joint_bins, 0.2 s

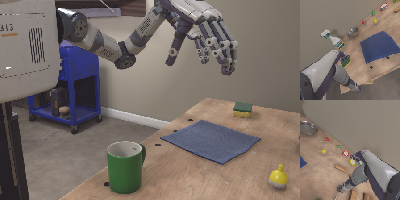R joints 105 15 -83 82 -111 88 -114, 625 7 301, 0 0 -100, 100 0 0, 96, tips 15 -12 123, 21 106 124, 4 106 125, -13 107 122, -28 104 102. L joints -9 63 47 121 73 -98 10, 396 483 218, 0 0 -100, -100 0 0, 96, tips 15 12 123, 21 -106 124, 4 -106 125, -13 -107 122, -28 -104 102. Torso joints 716. Base. Camera 829 -506 404, -49 81 -31, 86 52 1

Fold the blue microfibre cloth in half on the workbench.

128 128 128 128 128 128 128 255 128 128 128 128 128 128 128 128 128 128 128 128 128 128 128 128 128 128 128 128 128 128 255 128 128 128 128 128 128 128 128 128 128 128 128 128 128 128 128 128 128 128
